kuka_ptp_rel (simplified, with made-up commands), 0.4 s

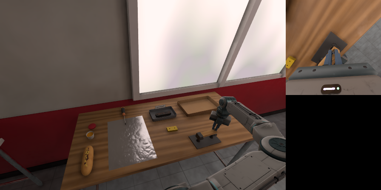R joints 92 76 76 77 -72 81 -149, 395 -514 98, -2 2 -100, -76 -65 1, 8. Torso joints 600. Base. Camera 8 124 768, 78 -24 -57, -29 -96 0

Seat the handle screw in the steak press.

PTP_REL {A1 -0.77, A2 -3.26, A3 -4.49, A4 0.30, A5 4.46, A6 -3.53, A7 33.19}
GRIP(0.0)
